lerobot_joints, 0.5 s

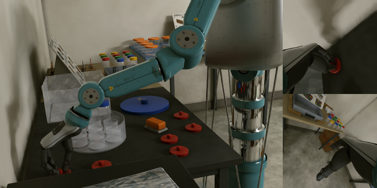R joints -22 44 23 112 49 -59 0, 356 -466 941, 0 0 -100, 100 0 0, 96, tips 15 -12 123, 21 106 124, 4 106 125. L joints -3 43 28 53 32 -39 16, 284 733 824, 0 0 -100, -57 -82 0, 5, tips 15 -36 124, 24 -55 126, 7 -57 126. Torso joints 425. Base. Camera -342 1220 1262, 55 -78 -31, -83 -56 -6
{"right_j1.pos": -22.4, "right_j2.pos": 44.3, "right_j3.pos": 23.1, "right_j4.pos": 111.9, "right_j5.pos": 48.7, "right_j6.pos": -59.1, "right_j7.pos": 0.0, "right_grip.pos": 100, "right_thumb_x.pos": 15.0, "right_thumb_y.pos": -12.0, "right_thumb_z.pos": 123.1, "right_index_x.pos": 21.2, "right_index_y.pos": 105.6, "right_index_z.pos": 124.3, "right_middle_x.pos": 4.0, "right_middle_y.pos": 106.3, "right_middle_z.pos": 125.3, "left_j1.pos": -3.3, "left_j2.pos": 42.9, "left_j3.pos": 28.0, "left_j4.pos": 53.1, "left_j5.pos": 32.4, "left_j6.pos": -38.7, "left_j7.pos": 15.6, "left_grip.pos": 5, "left_thumb_x.pos": 15.3, "left_thumb_y.pos": -36.1, "left_thumb_z.pos": 124.4, "left_index_x.pos": 23.7, "left_index_y.pos": -55.2, "left_index_z.pos": 125.8, "left_middle_x.pos": 6.5, "left_middle_y.pos": -57.1, "left_middle_z.pos": 125.6, "t1.pos": 425.1, "forward.pos": 0.0, "left.pos": 0.0, "turn_left.pos": 0.0}

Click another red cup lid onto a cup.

{"right_j1.pos": -22.4, "right_j2.pos": 44.3, "right_j3.pos": 23.1, "right_j4.pos": 111.9, "right_j5.pos": 48.7, "right_j6.pos": -59.1, "right_j7.pos": 0.0, "right_grip.pos": 100, "right_thumb_x.pos": 15.0, "right_thumb_y.pos": -12.0, "right_thumb_z.pos": 123.1, "right_index_x.pos": 21.2, "right_index_y.pos": 105.6, "right_index_z.pos": 124.3, "right_middle_x.pos": 4.0, "right_middle_y.pos": 106.3, "right_middle_z.pos": 125.3, "left_j1.pos": -13.3, "left_j2.pos": 46.0, "left_j3.pos": 30.7, "left_j4.pos": 68.0, "left_j5.pos": 43.5, "left_j6.pos": -45.2, "left_j7.pos": 7.6, "left_grip.pos": 0, "left_thumb_x.pos": 16.2, "left_thumb_y.pos": -45.9, "left_thumb_z.pos": 121.7, "left_index_x.pos": 22.9, "left_index_y.pos": -50.1, "left_index_z.pos": 123.5, "left_middle_x.pos": 6.4, "left_middle_y.pos": -52.8, "left_middle_z.pos": 123.7, "t1.pos": 425.1, "forward.pos": 0.0, "left.pos": 0.1, "turn_left.pos": 0.0}
